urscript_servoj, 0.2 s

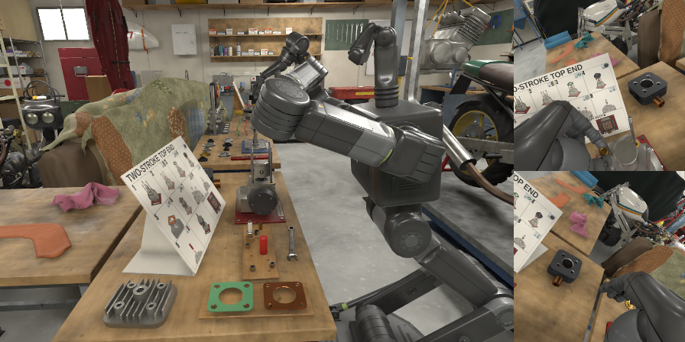R joints 108 73 -41 112 -88 115 -144, 366 -374 378, 0 0 -100, 100 0 0, 96, tips 15 -12 123, 21 106 124, 4 106 125, -13 107 122, -28 104 102. L joints 117 14 -71 120 77 -99 116, 366 -74 296, 3 -33 -94, -100 -8 -1, 0, tips 15 -36 124, 16 -59 125, 6 -44 65, -10 -42 57, -22 -41 52. Torso joints 205. Base. Camera 370 893 499, 4 -94 -33, -100 -4 -2
servoj([1.8875, 1.2750, -0.7156, 1.9613, -1.5378, 2.0012, -2.5069]) # right
rq_move(0) # right
set_thumb([0.015, -0.012, 0.123]) # right
set_index([0.021, 0.106, 0.124]) # right
set_middle([0.004, 0.106, 0.125]) # right
set_ring([-0.013, 0.107, 0.122]) # right
set_little([-0.028, 0.104, 0.102]) # right
servoj([2.0456, 0.2370, -1.2364, 2.0956, 1.3366, -1.7286, 2.0296]) # left
rq_move(254) # left
set_thumb([0.015, -0.036, 0.124]) # left
set_index([0.016, -0.059, 0.125]) # left
set_middle([0.006, -0.044, 0.065]) # left
set_ring([-0.010, -0.042, 0.057]) # left
set_little([-0.022, -0.041, 0.052]) # left
set_torso([0.205])
set_base([0.000, 0.000, 0.0000])

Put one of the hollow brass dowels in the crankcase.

servoj([1.8935, 1.2681, -0.7137, 1.9595, -1.5377, 2.0090, -2.5028]) # right
servoj([2.0493, 0.2412, -1.2848, 2.1232, 1.3194, -1.7041, 2.0824]) # left
rq_move(255) # left
set_thumb([0.016, -0.043, 0.122]) # left
set_index([0.017, -0.052, 0.123]) # left
set_little([-0.021, -0.041, 0.052]) # left
set_torso([0.204])
set_base([0.000, 0.000, 0.0001])
